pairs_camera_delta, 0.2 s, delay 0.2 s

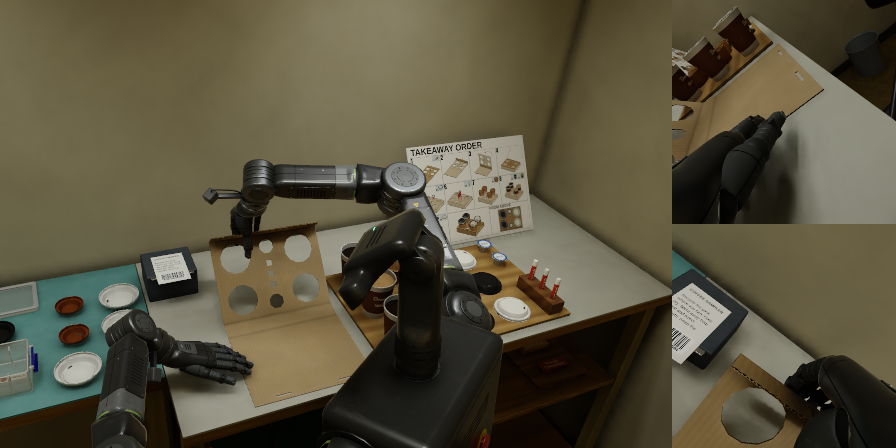R -220 53 1395, -1 92 39, -40 -36 84, 60, tips 15 10 124, 21 85 125, 4 85 126, -13 85 122, -28 88 109. L -278 351 1235, 3 84 54, -91 24 -32, 30, tips 56 -104 75, 26 -143 96, 4 -153 102, -18 -145 97, -40 -123 85. Base. Camera 933, 7 -85 -51

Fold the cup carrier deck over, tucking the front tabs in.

R: position x=+8 y=+22 z=-87 rotation rx=+7.8 ry=-1.3 rz=+3.5 grip=+10 thumb thumb_x=+0 thumb_y=-5 thumb_z=+0 index index_x=+0 index_y=+5 index_z=+0 middle middle_x=+0 middle_y=+5 middle_z=+0 ring ring_x=+0 ring_y=+5 ring_z=+0 little little_x=+1 little_y=+4 little_z=-1 | L: position x=-3 y=+10 z=+4 rotation rx=-2.6 ry=-2.3 rz=+2.5 grip=-15 thumb thumb_x=+0 thumb_y=+0 thumb_z=+0 index index_x=+0 index_y=+0 index_z=+0 middle middle_x=-3 middle_y=+23 middle_z=+19 little little_x=+0 little_y=+0 little_z=+0 | base forward=+0 left=+0 turn_left=+0.0
